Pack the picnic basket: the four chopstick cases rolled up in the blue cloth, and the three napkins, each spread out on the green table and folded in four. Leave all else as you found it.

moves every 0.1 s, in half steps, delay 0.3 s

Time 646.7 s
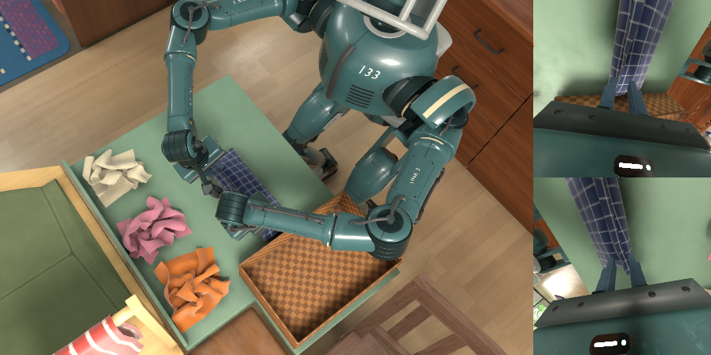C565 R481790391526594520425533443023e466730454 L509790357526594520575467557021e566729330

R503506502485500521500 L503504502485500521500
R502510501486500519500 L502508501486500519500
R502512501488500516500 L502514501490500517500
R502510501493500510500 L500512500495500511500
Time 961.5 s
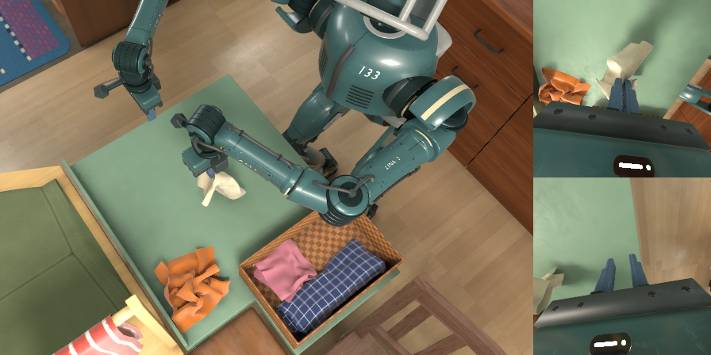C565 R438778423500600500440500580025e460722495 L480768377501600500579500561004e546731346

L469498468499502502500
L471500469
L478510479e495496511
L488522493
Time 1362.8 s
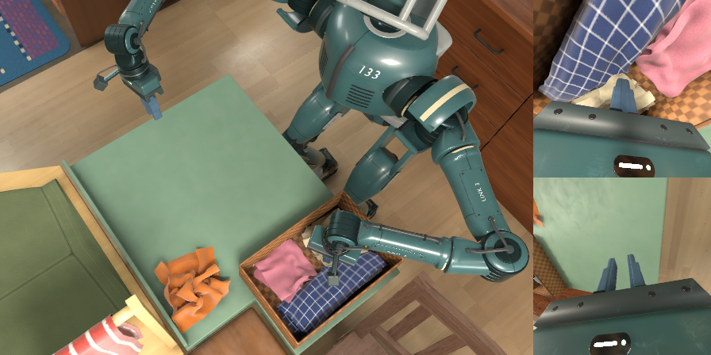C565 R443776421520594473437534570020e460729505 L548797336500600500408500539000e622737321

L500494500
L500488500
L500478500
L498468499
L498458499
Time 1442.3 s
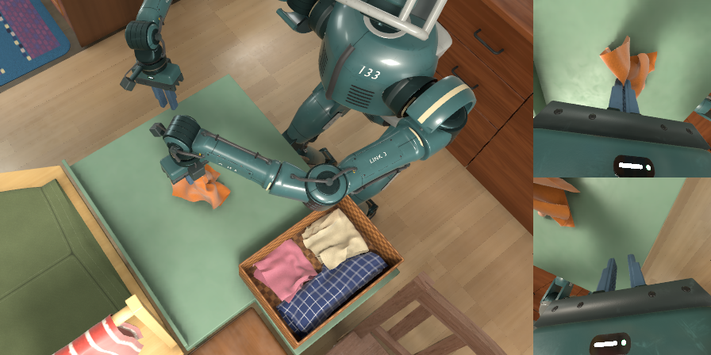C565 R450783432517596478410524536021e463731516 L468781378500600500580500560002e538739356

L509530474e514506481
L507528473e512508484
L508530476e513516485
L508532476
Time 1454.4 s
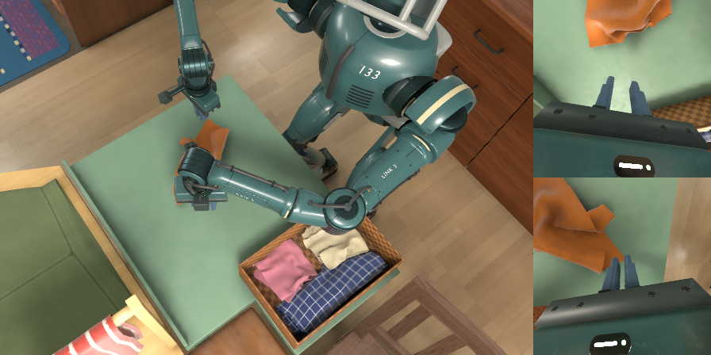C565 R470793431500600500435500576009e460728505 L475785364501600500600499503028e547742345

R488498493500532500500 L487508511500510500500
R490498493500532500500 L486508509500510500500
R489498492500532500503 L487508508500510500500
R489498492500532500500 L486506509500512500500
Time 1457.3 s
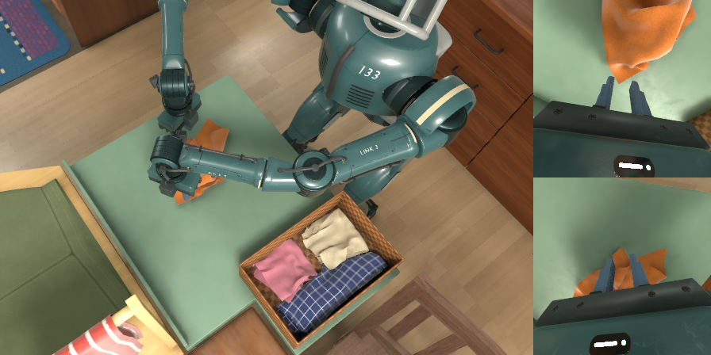C565 R459794419500600500555500584027e459726493 L459793375500600500592500461028e533743366

R502524497 L503526510
R502522497500500500515 L503526510
R501516498 L501518506
R500510500 L500510503
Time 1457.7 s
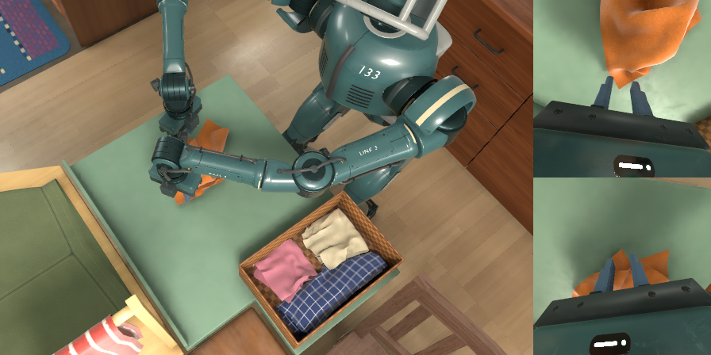C565 R459798418500600500555500584027e458727492 L459797376500600500592499461031e533744366

R500506500
L500502500
hold
hold
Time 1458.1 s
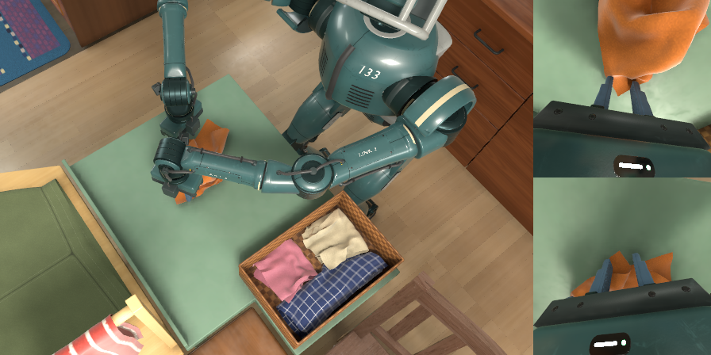C565 R460801418500600500555500584041e458729491 L459800377500600500592500461031e533747367

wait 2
R500502500 L500502500
R500506500 L500508500
R500512500 L500512500
R500512500 L500512500
R502512501 L500512500
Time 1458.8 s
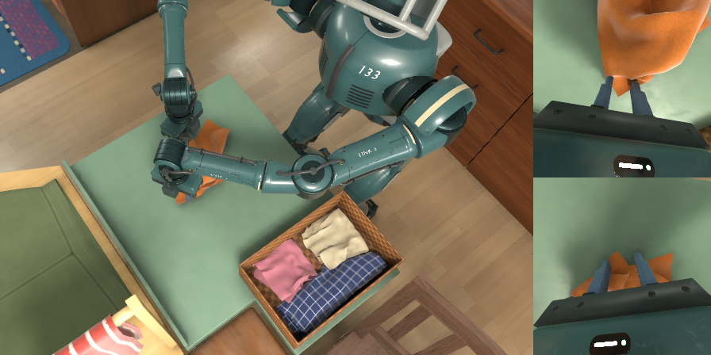C565 R460802418500600500555500584042e458729491 L459801377500600500592500461031e533747367

R502514501 L500514500
hold
R502510501 L500512500
L500510500
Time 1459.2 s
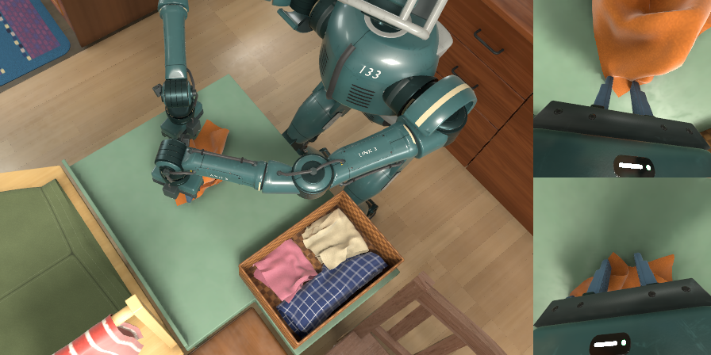C565 R460803418500600499555501584042e458730491 L459802377500600500592500461031e533748367

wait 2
R502510501502500497496 L500510500500500500497
R502508501
R502508501503498500500 L500508500
R500508503
R500508503501500498495 L500508500501498498496
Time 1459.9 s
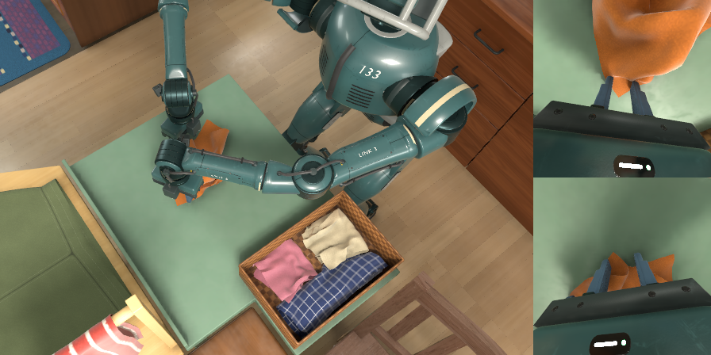C565 R460803418500600499555501583040e458730491 L459802377500600499592500460030e534748367

hold
L500508500500500500500
hold
R500510503503500500496 L500508500500500500496
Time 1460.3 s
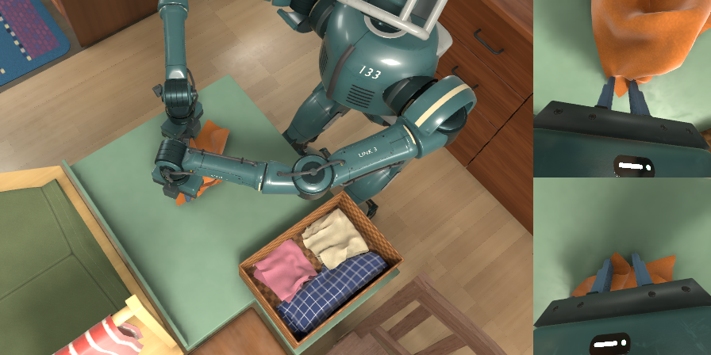C565 R460803417499600499555501584033e458730491 L459802377500600500592500461025e533748367

hold
hold
R500508503
R500508503502500497496 L500508500501500498495
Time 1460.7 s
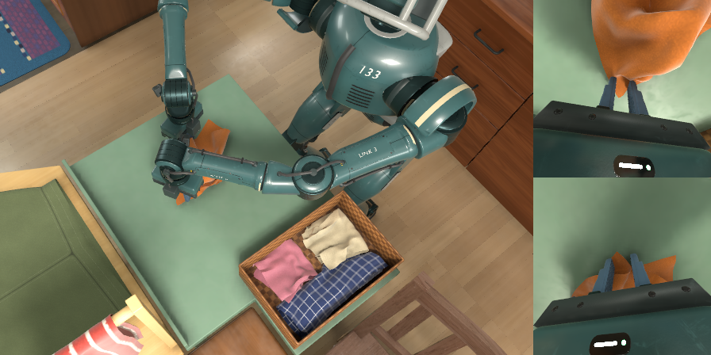C565 R460803417499600499555501584029e458730491 L459802377500600499592500461021e534748367

hold
hold
hold
hold
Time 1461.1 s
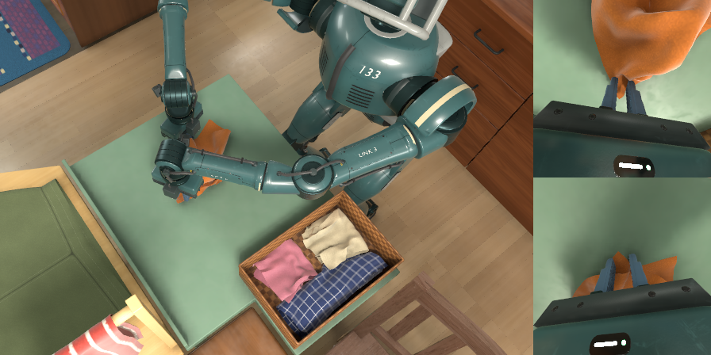C565 R460803417500600499555501584026e458730491 L459802377500600500592500461016e533748367

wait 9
L500506500
hold
R502510504 L500508500
hold
R500508503
R500508503503500500497
R500508503503500500490
hold
R500510503501500498505 L500508500500500500496
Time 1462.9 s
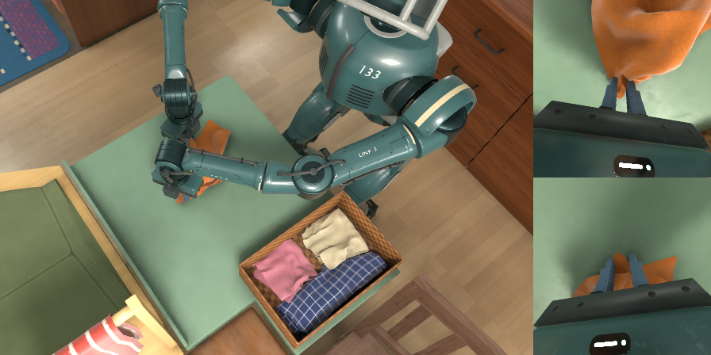C565 R460803418500600499555501584026e458730491 L459802377500600500592500461016e533748367

hold
R502508504
hold
hold
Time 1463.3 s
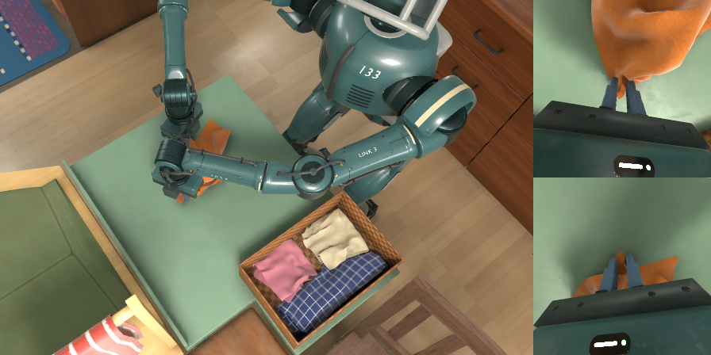C565 R459803417500600499555501584016e458730491 L459802377500600500592500461016e534748367

R500508500
R500508500503500500496 L500508500500500500497
L500508500500500500497
L500508500501500498497
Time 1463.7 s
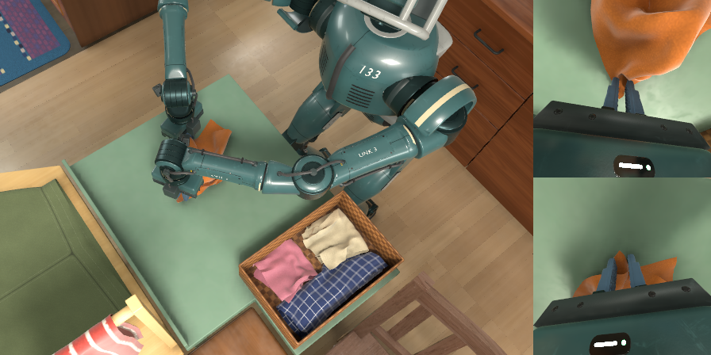C565 R460803418500600499555500584021e458730491 L459802377500600500592500461013e534748367

hold
R500510503500498500496
hold
R500508503501500498497
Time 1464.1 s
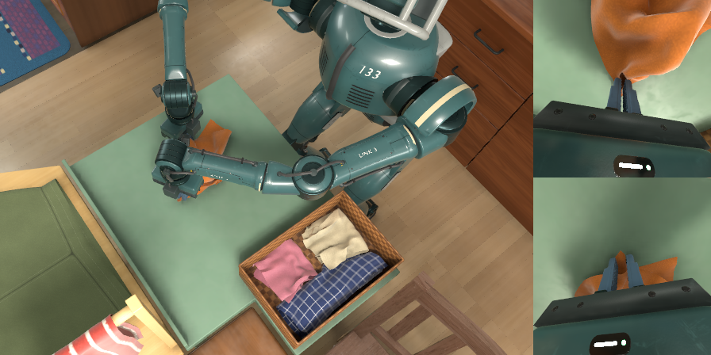C565 R460803418500600500555500584017e458730490 L459802377500600500592500461004e534748367

hold
R500508503503500500497 L500510500500500500495
R500510503 L500508500
R500510503501500498504
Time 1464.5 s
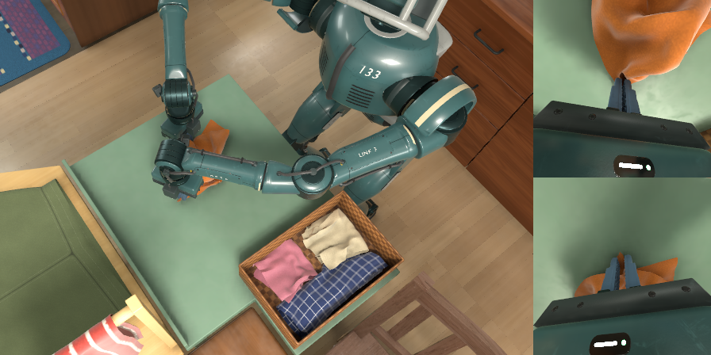C565 R460803417500600499554501584011e458730491 L459802377500600500592500461004e533748367

hold
R500508503501500498497
hold
hold
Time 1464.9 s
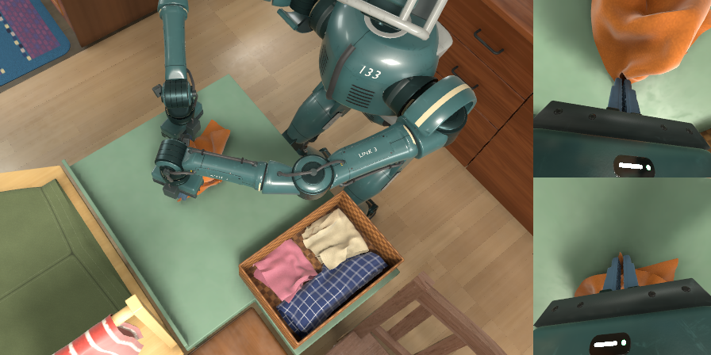C565 R460803418500600500555500584009e458730491 L459802377500600500592500461004e534748367

R499508502502500501506
hold
R500510500
R500508500501500498497
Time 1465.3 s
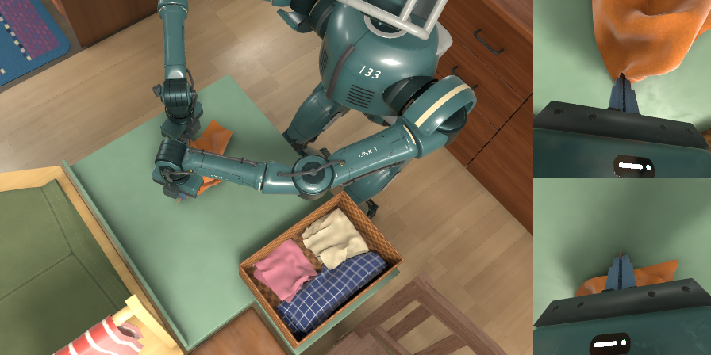C565 R460803418500600499555500584003e458730491 L459802377500600500592500461002e534748367

L500510500
hold
R500508503500500500505 L500508500
R500510503500500500495
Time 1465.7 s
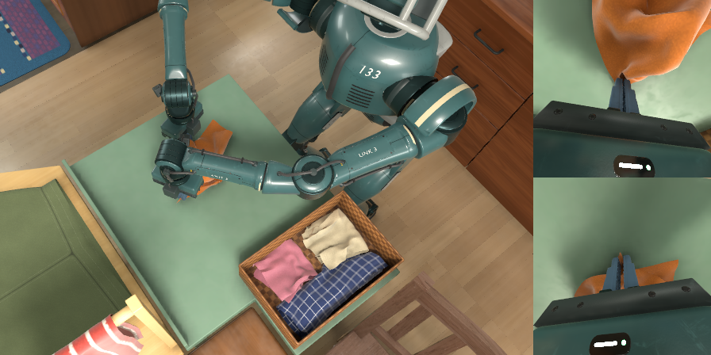C565 R460803418500600500555500584007e458730491 L459802377500600500592500461002e534748367

hold
R500508500503500500500
R500508503
hold
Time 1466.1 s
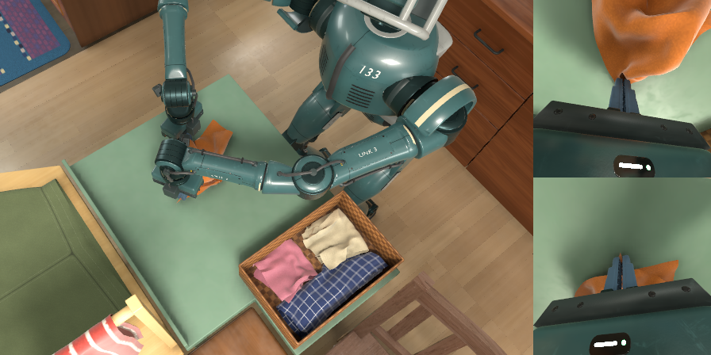C565 R460803418500600499555501584004e458730491 L459802377500600500592500461002e534748367

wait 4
R500510503
hold
hold
R500504503 L501504498
R500496503 L501496498501498498500
R499480502 L505482496501494498500
R498464499 L508466496500490500500
